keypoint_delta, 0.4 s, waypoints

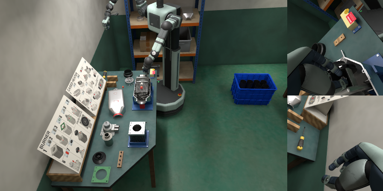R -420 901 1955, -1 100 0, -54 0 -84, 5, tips 13 26 104, 13 52 106, 5 37 62, -8 34 55. L -51 1109 1437, -7 98 -19, 26 -17 -95, 2, tips 13 -28 103, 13 -49 105, 5 -37 59, -8 -34 53. Base. Camera 2060, -5 68 73, 100 7 0

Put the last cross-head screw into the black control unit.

R500500500498500496502500503t500500500i499501500m500500500r500500500 L500495501503500494499502508t500505500i499496500m500500500r500500501 B500500500
